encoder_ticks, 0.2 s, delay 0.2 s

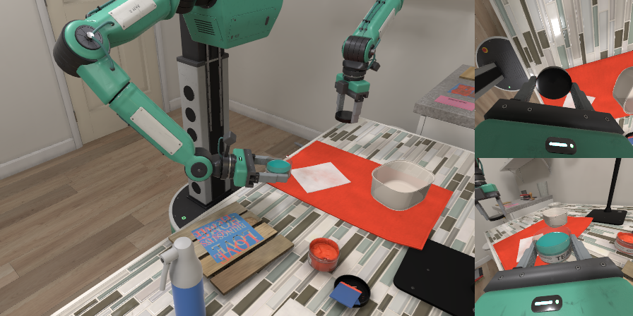R joints 54 74 -105 98 -130 -40 12, 530 -350 888, 68 72 -14, 73 -68 1, 65. L joints 89 21 -113 103 83 -67 147, 511 35 904, 0 -1 -100, 89 -45 1, 72. Torso joints 711. Camera 979 -1004 1416, -57 63 -53, 74 67 0
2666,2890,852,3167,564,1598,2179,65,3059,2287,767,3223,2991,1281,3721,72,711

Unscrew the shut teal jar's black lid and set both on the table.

2616,2947,873,3089,665,1532,2171,55,3020,2339,724,3219,2939,1330,3690,50,713
